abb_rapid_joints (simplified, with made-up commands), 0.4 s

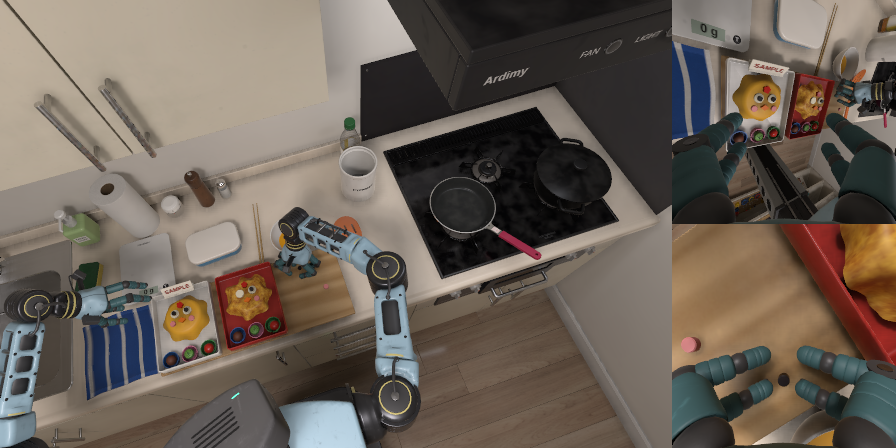R joints 81 24 -96 64 105 -84 -19, 511 -110 895, -28 17 -94, 54 84 -1, 21, tips 18 -19 109, 19 19 109, -19 18 109, -19 -18 109. L joints 87 73 -71 94 -63 88 -55, 482 298 1110, 9 -52 -85, 15 -83 53, 86, tips 19 51 131, 19 -51 131, -19 -51 131, -19 51 131. Torso joints 724. Base. Camera 60 -159 2061, 44 -9 -89, -30 -95 -5
T_ROB_R: MoveAbsJ [81.5,24.0,-96.4,64.4,105.4,-84.2,-19.3], v10, fine, tool0;
T_ROB_R: g_MoveTo 21.4;
T_ROB_R: Set_thumb [18.5,-18.8,109.4];
T_ROB_R: Set_index [18.6,18.8,109.4];
T_ROB_R: Set_middle [-18.6,18.5,108.5];
T_ROB_R: Set_ring [-18.6,-18.4,108.7];
T_ROB_L: MoveAbsJ [86.7,73.1,-70.9,94.3,-62.7,88.4,-55.3], v10, fine, tool0;
T_ROB_L: g_MoveTo 86.2;
T_ROB_L: Set_thumb [19.0,51.4,130.6];
T_ROB_L: Set_index [18.6,-51.0,130.9];
T_ROB_L: Set_middle [-18.6,-51.2,131.0];
T_ROB_L: Set_ring [-18.6,51.5,131.2];
Set_torso [723.9];
Set_base [0.0,0.0,0.0];

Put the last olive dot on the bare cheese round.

T_ROB_R: MoveAbsJ [84.4,27.8,-99.4,77.2,96.2,-77.8,-6.4], v150, fine, tool0;
T_ROB_R: g_MoveTo 21.3;
T_ROB_R: Set_index [18.6,18.9,109.3];
T_ROB_R: Set_middle [-18.6,18.4,107.9];
T_ROB_R: Set_ring [-18.6,-18.5,108.1];
T_ROB_L: MoveAbsJ [86.7,73.0,-70.9,94.2,-62.8,88.4,-55.3], v10, fine, tool0;
T_ROB_L: g_MoveTo 86.5;
T_ROB_L: Set_thumb [18.9,51.6,130.6];
T_ROB_L: Set_index [18.6,-51.6,130.7];
T_ROB_L: Set_middle [-18.6,-51.3,130.8];
T_ROB_L: Set_ring [-18.6,51.2,131.0];
Set_base [0.0,0.1,0.0];
